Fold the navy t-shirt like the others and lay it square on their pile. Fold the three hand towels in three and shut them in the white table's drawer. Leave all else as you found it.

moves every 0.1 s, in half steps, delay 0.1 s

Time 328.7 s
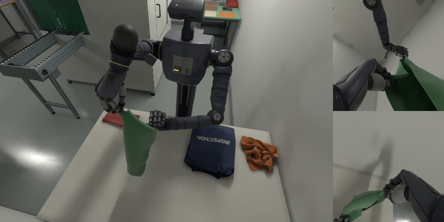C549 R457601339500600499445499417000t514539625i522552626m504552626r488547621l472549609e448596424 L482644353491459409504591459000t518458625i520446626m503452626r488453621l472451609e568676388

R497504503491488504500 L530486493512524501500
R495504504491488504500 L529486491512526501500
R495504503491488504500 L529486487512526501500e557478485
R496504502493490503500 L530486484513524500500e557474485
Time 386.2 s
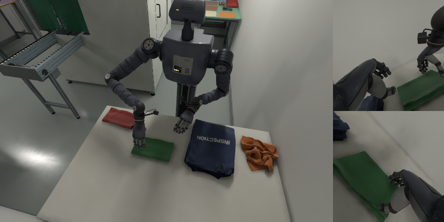C549 R461723381500600500498500400070t515505624i521589625m504589626r487590622l472590608e408667468 L513700387447568450521569570036t515479625i521428625m504428625r487428622l473426609e606704474

R499514485497502499500 L532494494494490528500
R498514490 L532496494492488529500
R497512493498502501500 L532498494494488530500
R499510496 L534498494501490532500
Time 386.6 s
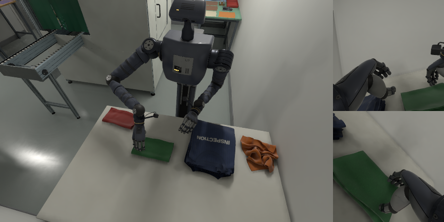C549 R461726379500600499497499400070t515505624i521589625m504589626r487590622l472590608e410668467 L520699385438553442501574567036t515479625i521428625m504428625r487428622l473426609e599700491

R500512500 L538498494508494533500
R502512499 L543500494511494534500
R502512499 L545500496510494537500
R500510500 L546500497510494537500
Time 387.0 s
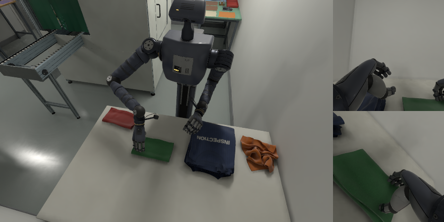C549 R461728378500600498496498400070t515505624i521589625m504589626r487590622l472590608e411670467 L528698384429540441479568570036t515479625i521428625m504428625r487428622l473426609e592696499

R498512501 L547500499511494534500e508488514
R500512500 L551500500511494534500e517488511
R503512501 L555502498510494537500e519490510
R503512501 L558504500510494537500e521490509
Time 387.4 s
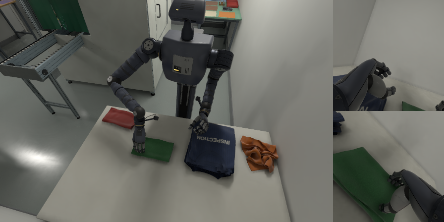C549 R460731378500600498496498400070t515505624i521589625m504589626r487590622l472590608e411671467 L538697384423525441460554574036t515479625i521428625m504428625r487428622l473426609e593693503

R500510500 L551504500509494531500e520490507
L530500499506496517500e510494505
L508500499e503498501
L499500498500500500500e497500499
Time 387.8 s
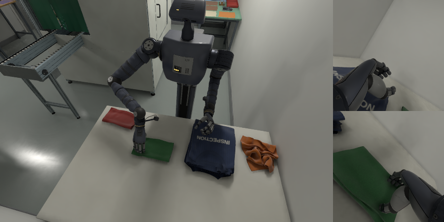C549 R460732378500600498496498400070t515504624i521589625m504589625r487590622l472590608e412671467 L547697384422514439449542575036t515479625i521428625m504428625r487428622l473426609e597691504

R500504500 L497500499
Rt501500500
hold
hold
hold
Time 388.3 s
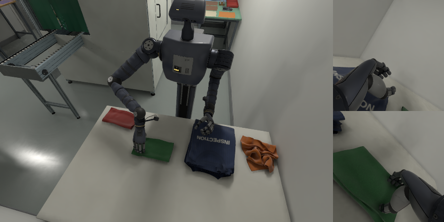C549 R460732378500600498496498400070t515504624i521589625m504589625r487590622l472590608e412671467 L547697384422514439449542575036t515479625i521428625m504428625r487428622l473426609e597691504

Rm501500499
L497502499
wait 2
Rm500501501
Rt502500500
R488504502
R472504506
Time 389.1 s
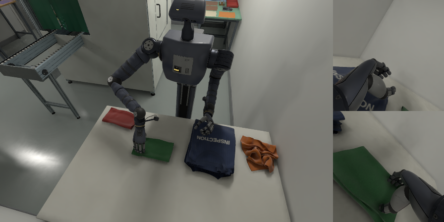C549 R460732378500600498496498400070t515504624i521589625m504589625r487590622l472590608e412671467 L546697384422514439449542575036t515479625i521428625m504428625r487428622l473426609e597691504

R459504509
R450504510t499500500
R449504511t498500500i500500501m499500500
R447504512e479478523
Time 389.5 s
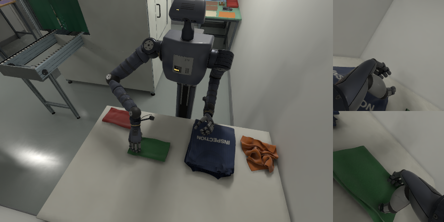C549 R452732380500600498497498400070t517504624i521590625m505590625r487590622l472590608e409669470 L546697384422514439449542575036t515479625i521428625m504428625r487428622l473426609e597691504

R445504512t498500500e479476523
R443504513t498499500
R442504516t497499500
R438504517i500500499
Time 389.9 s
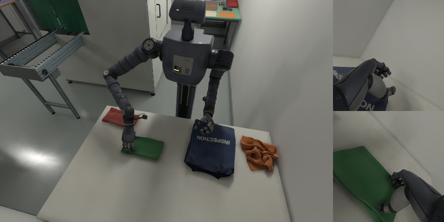C549 R443732382500600498497498400070t516505624i521590626m504590625r487590622l472590608e405665475 L546697384422514439449542575036t515479625i521428625m504428625r487428622l473426609e597692504

R435504516
R434504517
R432504517
R430504518
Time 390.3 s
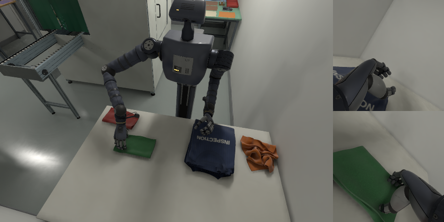C549 R429732385500600498497498400070t515504624i521590625m504590625r487590622l472590608e401660481 L546697384422514439449542575036t515479625i521428625m504428625r487428622l473426609e597692504

R429504521
R424504520i499499500
R422504521
R421504522e490472519
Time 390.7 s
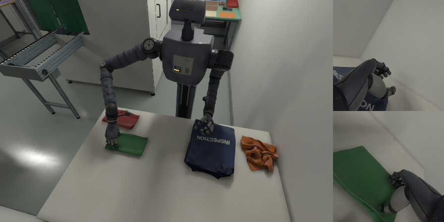C549 R414732389500600498497498400070t515504624i521589625m504590625r487590622l472590608e399656487 L546697384422514439449542575036t515479625i521428625m504428625r487428622l473426609e597692504

R419504522
R415502524
R414504526
R411504525
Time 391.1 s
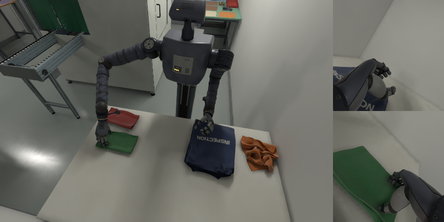C549 R398732394500600498497498400070t515504624i520589625m504589625r487590622l472590608e397650490 L546698384422514439449542575036t515479625i521428625m504428625r487428622l473426609e597691504

R434504519i501500500
R469504509m500499500
Ri501500501m501499501
Rt499500500i500500501
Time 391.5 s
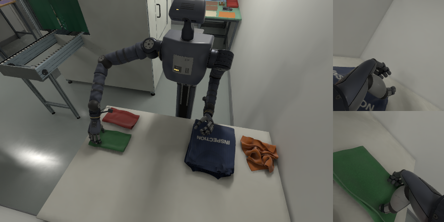C549 R388732397500600498497498400070t515504624i521589625m504589625r487590622l472590608e397649492 L546697384422514439449542575036t515479625i521428625m504428625r487428622l473426609e597691504

Rt500500501
R499492503t500500501
R501474502i500502500
R504460499t500504500i500501500r500496500l500497501
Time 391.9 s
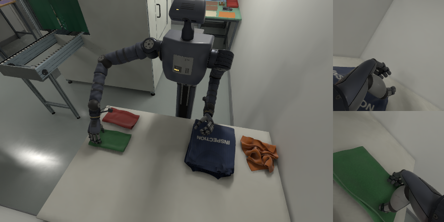C549 R387731397500600498496498400070t515504625i521589626m505589626r487590622l472590608e397649493 L546698384422514439449542575036t515479625i521428625m504428625r487428622l473426609e597691504

R507454497t501512499i499496500m499497499
R516452496t501521498i499491500m499495499
R524448491497502499500t500495499i500500499m500501499r500503500l500504499
R537446486496502500500l500503499
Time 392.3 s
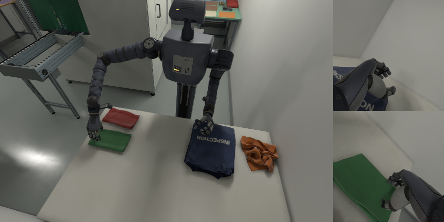C549 R390721396500600498496498400050t516519624i521584626m504585625r487586622l472587609e396645495 L546697384422514439449542575036t515479625i521428625m504428625r487428622l473426609e597691504

R552442480496500500500m500504500
R567442474496500500500
R579442470496502500500l500501500
R586444467496502500500e499494479
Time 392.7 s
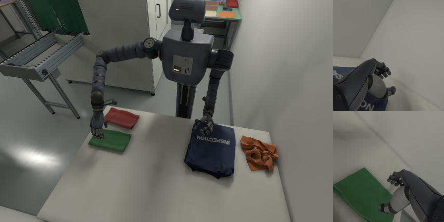C549 R402709391500600494495494400069t515505624i521589625m504589625r487589622l472590608e395643496 L546697384422514439449542575036t515479625i521428625m504428625r487428622l473426609e597691504

R590450468496500500500e499496470
R589458470496500500500
R588466473496500500500
R585474476496502501500
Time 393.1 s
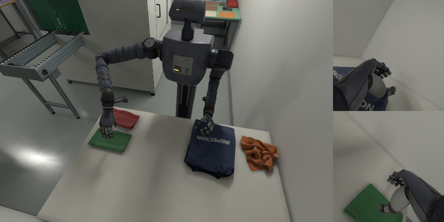C549 R420699385500600491494491401070t515504624i521589625m504589625r487589622l472591608e395643490 L546697384422514439449542575036t515479625i521428625m504428625r487428622l473426609e597691504

R584482479498502501500
R583486481500502500500
R585486483500502500500
R588488484500502500500e517512438
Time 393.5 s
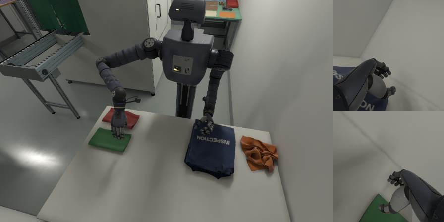C549 R438695380499599490493490401070t515504624i521589625m504589625r487589622l472591608e397646480 L546697384422514439449542575036t515479625i521428625m504428625r487428622l473426609e597691504

R591490485500502500500
R591492485500502500500
R594492488500502500500
R596494489500504500500
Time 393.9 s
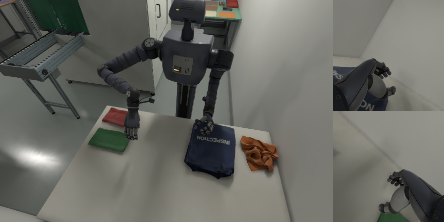C549 R457693377499599489491489401070t515504624i521589625m504589625r487590622l472591608e402650466 L546697384422514439449542575036t515479625i521428625m504428625r487428622l473426609e597692504

R596496489
R570498493
R529500498
hold
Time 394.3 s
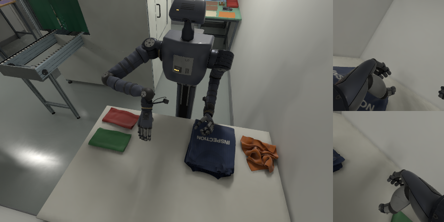C549 R474692375499599489490489401070t515504624i521589625m504589625r487590622l472591608e411655452 L546698384422514439449542575036t515479625i521428625m504428625r487428622l473426609e597692504

R496500501
hold
L502500499
hold
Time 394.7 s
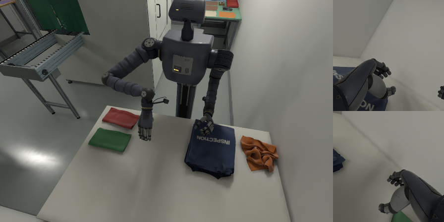C549 R474692375499599489490489401070t515504624i521589625m504589625r487590622l472591608e411655452 L546697384422514439449542575036t515479625i521428625m504428625r487428622l473426609e597692504

R502498499
hold
hold
hold
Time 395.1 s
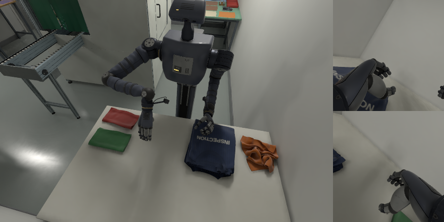C549 R474692375499599489490489401070t515504624i521589625m504589625r487590622l472591608e411655452 L546697384422514439449542575036t515479625i521428625m504428625r487428622l473426609e597692504

hold
B500500503
R500500500 B500500510
B500500521
B500500532
R504500499e501492496 B500500542
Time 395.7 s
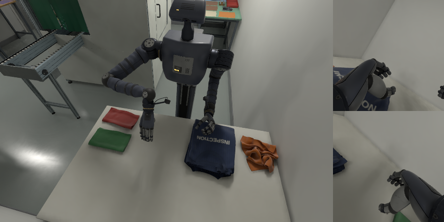C549 R477692373499599489492489401070t515504624i521589625m504589625r487590622l472591608e412655448 L549697384423514437447542574036t515479625i521428625m504428625r487428622l473426609e596692506

B500500550
L502500501 B500500558
R502502500 B500500565
B500500571
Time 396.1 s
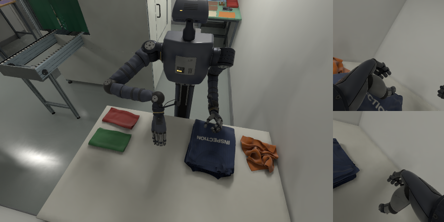C549 R495692366501599489507489401070t515504624i521589625m504589625r487590622l472591608e419654431 L564697387433514427437542565036t515479625i521428625m504428625r487428622l473426609e594691515

L502500500 B500500576
B500500579
B500500581
B500500582
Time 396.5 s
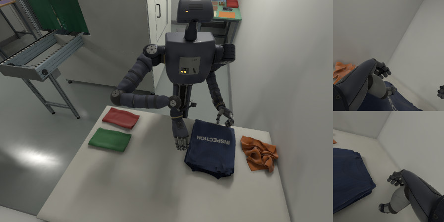C549 R523692360503599490528489405070t515504624i521589625m504589625r487590622l472591608e436654407 L587698396451514414424542550036t515479625i521428625m504428625r487428622l473426609e587691527

B500500583
B500500581
B500500578
B500500573
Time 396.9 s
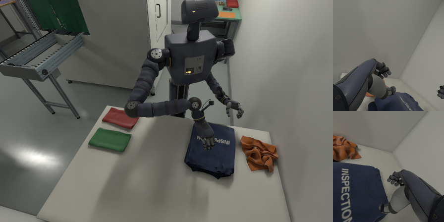C549 R555692361505599491550489414070t515504624i521589625m504589625r487590622l472591608e459654385 L608698411473514405415542530036t515479625i521428625m504428625r487428622l473426609e577691538

B500500568
B500500561
B500500553
B500500545
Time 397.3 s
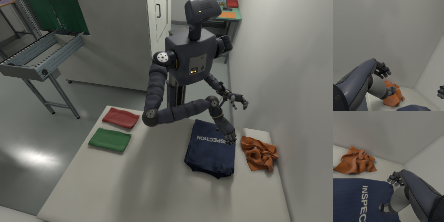C549 R581692368507599492567489426070t515504624i521589625m504589625r487590622l472591608e482654372 L622698428493514401410542513036t515479625i521428625m504428625r487428622l473426609e566691546

L498498499 B500500536
B500500526
R498500499 L498500499 B500500516
R497500498 L498500499
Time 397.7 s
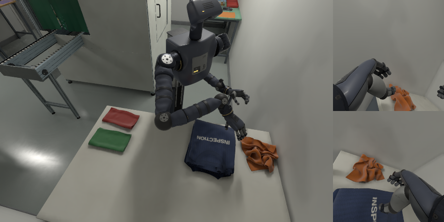C549 R594692374508599493574489434070t515504624i521589625m504589625r487590622l472591608e495654367 L629697438504514401409542502036t515479625i521428625m504428625r487428622l473426609e560691549

hold
hold
hold
hold
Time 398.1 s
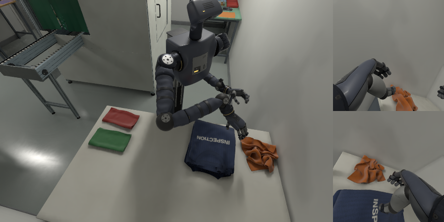C549 R595692374508599493575489435070t515504624i521589625m504589625r487590622l472591608e496654366 L629697439505514401409542501036t515479625i521428625m504428625r487428622l473426609e559691549

R529512510500506500500t500506500i500494500m500495500r500495500l500492501 L503504509t500505500i500495500m500495500r500495500l500495500
R558526518502510501500t500513500i500487500m500488500r500488500l500485501 L505508518501500503500t500512500i500488500m500488500r500488500l500488500
R569532523501512503500t500513500i500487500m500488500r500488500l500486500 L508514524502498504500r500489500
R567530522501512503500t500511500i500488500m500488500r500488500l500490500 L509514523501498503500e506490519
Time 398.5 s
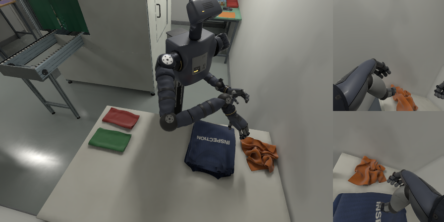C549 R601695376507600493573490432058t515510624i521583625m504584625r487584622l472583609e503656367 L629698440505514401409542502046t515483625i521422625m504422625r487422622l472420609e559691551

R561532520502514501500t500508500i500495500m500495500r500495500 L507514522501498503500l500498500
R555532518500514500500t500502500i500496500m500495500r500495500 L505514521501498503500
R550534519500512500500t500502500i500498500m500497500e561516524 L505516521501498503500
R546534517502512501500m500499500e555512526 L506516519501500503500
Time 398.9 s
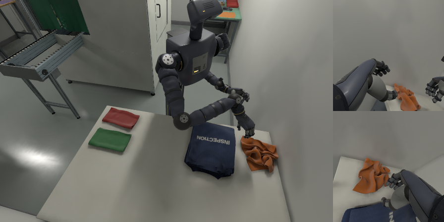C549 R614701380505600494566492425036t515521624i521572625m504573625r487573622l472573609e519661372 L631701445506515401408540500060t515490625i521416625m504416625r487416622l472413609e560689554

R543534515502512501500t500510498i500495499m500498499e550514527 L506516519499500504500
R538534516502512501500t500502500i500499500m500499500 L506516519501498506500
R532536517500512500500t500507499i500496500m500497500 L506518519
R529536515500510500500t500497501i500502501m500500501 L508520517501498503500
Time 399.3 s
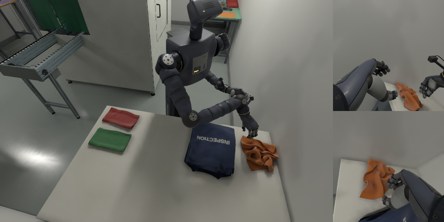C549 R623709384503600495559494420027t515527623i521568625m504570625r487571622l472573609e530664377 L633705449506515401407537500060t515491625i521416625m504416625r487416622l472413609e561687556

R525536512502510501500 L509522516501496506500
R524538511504510501500m500501500 L509522516501496506500
R523540513504508501500 L509524516501496506500
R519538511502508501500t500499500 L509524516
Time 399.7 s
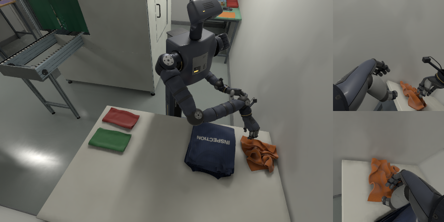C549 R629717387502600496553495415030t515524624i521570626m504570626r487571622l472573609e537668384 L634709453508516402406534498060t515491625i521416625m504416625r487416622l472413609e561686557

R515538510502510501500 L510524514502498504500
R512538508502510501500e519510522 L511524512501498506500
R508524506e513504513 L507516507
Re505500503 L502506504500498500500
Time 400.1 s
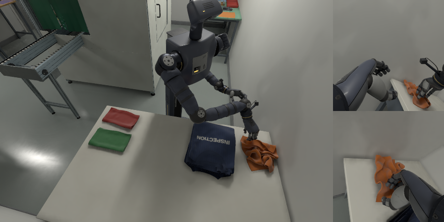C549 R632725389501600498547497412031t515524624i521570626m504570625r487571622l472573609e542671389 L637714456509517402405531497060t515491625i521416625m504416625r487416622l472413609e562687558

hold
L498498499
hold
hold
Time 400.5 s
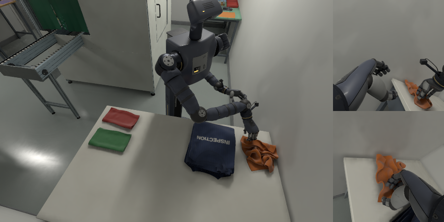C549 R633726389501600498547497412031t515523624i521570626m504570625r487571622l472573609e542671390 L637715456510517402405531496060t515491625i521416625m504416625r487416622l472413609e562687557

hold
hold
L499498502
hold
L502500501
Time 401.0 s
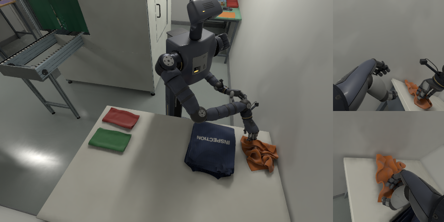C549 R633726389501600498547497412031t515523624i521570626m504570625r487571622l472573609e542671390 L637715456510517402405531496060t515491625i521416625m504416625r487416622l472413609e562687557

hold
R498506499500506500500 L500500500
R495514497500516500500
R494518498500522500500
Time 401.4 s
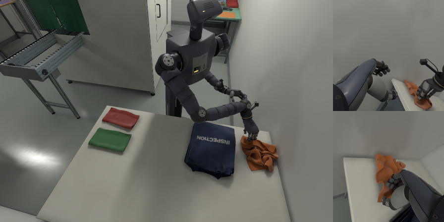C549 R633727389501600498545497411031t515523624i521570626m504570625r487571622l472573609e543671390 L637715456510517402405531496060t515491625i521416625m504416625r487416622l472413609e562687557

R494518498500524500500
R496516499500526500500e518502517
R497516498500526500500e523492513
R498512499500520500500e518490510
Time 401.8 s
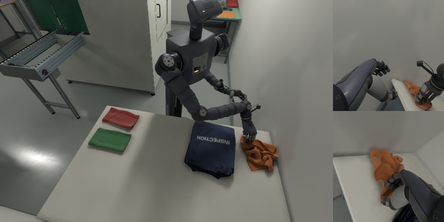C549 R631730388501600498529498404031t515523624i521570626m504570625r487571622l472573609e545673394 L637715456510517402405531496060t515491625i521416625m504416625r487416622l472413609e562687557

R498512499e510496507
R500510500
R500508500
R500506500
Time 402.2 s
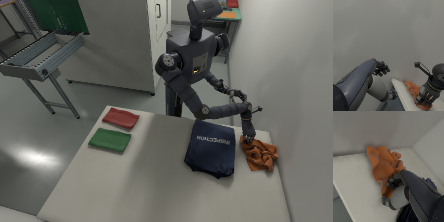C549 R631733388500600498520498402031t515523624i521570626m504570625r487571622l472573609e548672395 L637715456510517402405531496060t515491625i521416625m504416625r487416622l472413609e562687557

hold
hold
hold
R500504500
Ri500501499
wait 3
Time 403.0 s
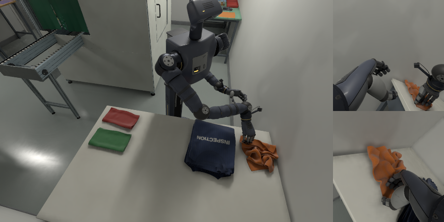C549 R631734388500600497520497402032t515524624i521570625m504570625r487571622l472573609e548672395 L637715456510517402405531496060t515491625i521416625m504416625r487416622l472413609e562687557

Rt500503500i500498500m500496500r500495500l500496500
Rt500504500i500497501r500494500l500495500
Rt500504500m500495500r500494500l500495500
Rt500504500i500496500m500496500r500494500l500494500
Rt500504500i500495500m500496500r500494500l500494500
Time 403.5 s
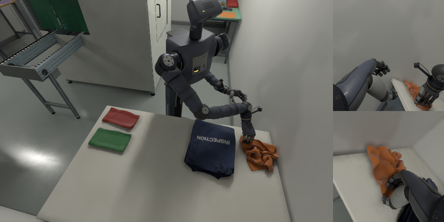C549 R631734388500600497520497402025t515527624i521568625m504566625r487566622l472568609e548672396 L637715456510517402405531496060t515491625i521416625m504416625r487416622l472413609e562687557

Rt500504500i500495500m500496500r500494500l501494500
Rt500504500i500495500m500496500r500494500l501494500
Rt500504500i500495500m500496500r500494500l500494500
Rt500504500i500495500m500496500r500494500l500494500
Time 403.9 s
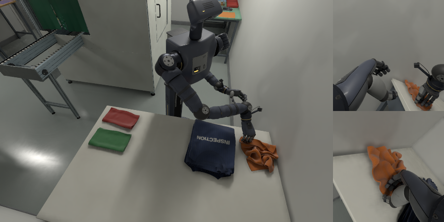C549 R631734388501600497520497402016t515531624i521563625m504562625r487558622l473560609e548672396 L637715456510517402405531496060t515491625i521416625m504416625r487416622l472413609e562687557

Rt500504500i500495500m500496500r500494500l500494500
Rt500504500i500494500m500495500r500494499l500494500
Rt500504500i500494500m500495500r500495499l500494500
Rt500505500i500494500m500495500
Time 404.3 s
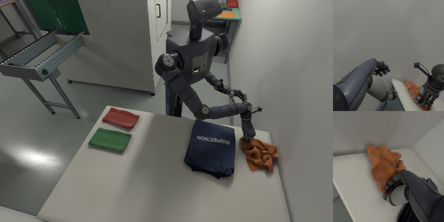C549 R631734388501600497520497402006t515536624i521556626m504557625r487550622l472553610e548672396 L637715456510517402405531496060t515491625i521416625m504416625r487416622l472413609e562687557

Rt500505500i500493499m500495500
Rt500507499i500493498m500494499
Rt500504499i500496498m500494499
Rt500510497i499493498m500497498
